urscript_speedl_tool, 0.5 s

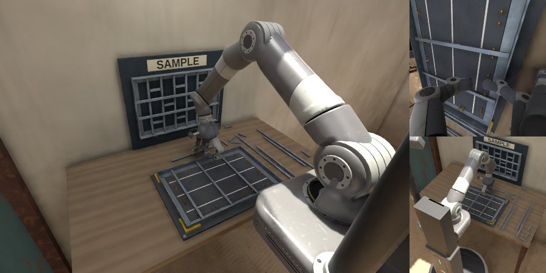R 59 627 813, 22 92 -32, -51 39 77, 19, tips 0 -22 158, 30 123 159, 0 20 160, -30 121 160. Base. Camera 680, 2 53 85, 100 -3 0

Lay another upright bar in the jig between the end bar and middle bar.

speedl(in_tool([-0.001, -0.010, -0.037, 0.03, 0.00, 0.00]), a=5)
rq_move(225)
set_thumb([0.000, 0.000, 0.000])
set_index([0.000, 0.002, -0.003])
set_middle([0.000, 0.000, 0.000])
set_ring([0.000, -0.001, 0.001])
set_base([0.000, 0.000, 0.000])
